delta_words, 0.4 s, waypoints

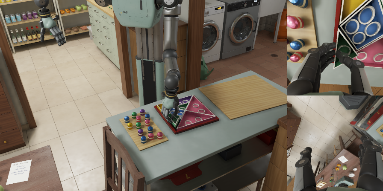R -579 564 1534, 0 100 0, 92 0 -39, 126, tips 0 -75 145, 23 74 147, 0 74 147, -23 74 147. L 98 936 1212, -3 100 -3, 92 4 39, 0, tips 0 9 144, 23 -5 146, 0 -5 146, -23 -6 146. Base. Camera 1817, -3 54 84, 100 6 0

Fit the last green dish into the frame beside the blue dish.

R right 0 tipaway 0 L right 2 down 9 away 1 tipaway 0t500474484i500515492m500517491r500513493 B500500500
